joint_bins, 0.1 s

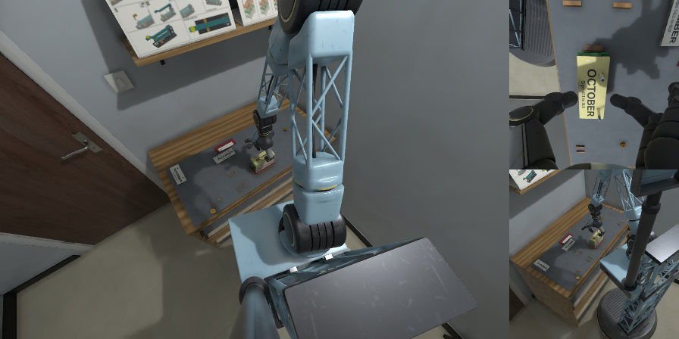R joints 7 32 5 131 -11 17 -10, 537 -20 937, 0 0 -100, 95 30 0, 54, tips 0 -39 163, 30 123 157, 0 38 165, -30 123 158. Torso joints 602. Base. Camera 4 184 1737, 48 -14 -87, -28 -96 0

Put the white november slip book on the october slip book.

117 127 125 126 134 131 143 90 128 128 128 128 128 128 128 128 128 128 128 128 128 128 128 128
